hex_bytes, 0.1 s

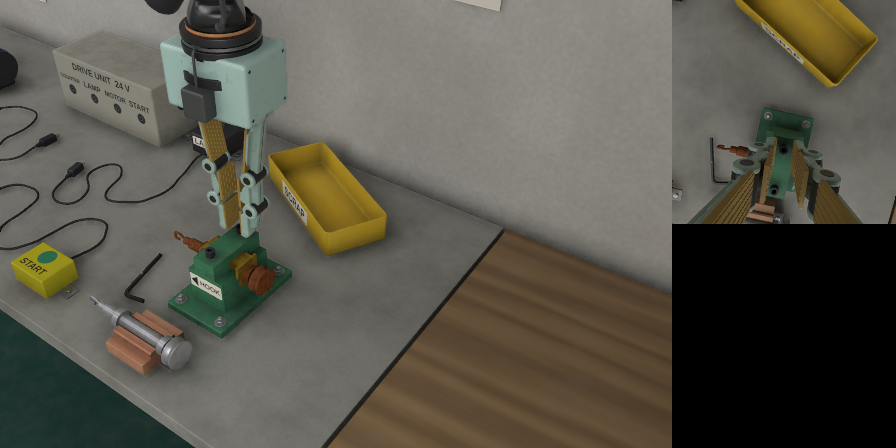R -122 560 722, 0 100 0, 86 0 -51, 22. Camera 1482, 1 62 78, 100 -1 0

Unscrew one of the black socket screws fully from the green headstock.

7FE80580A800800800F2C
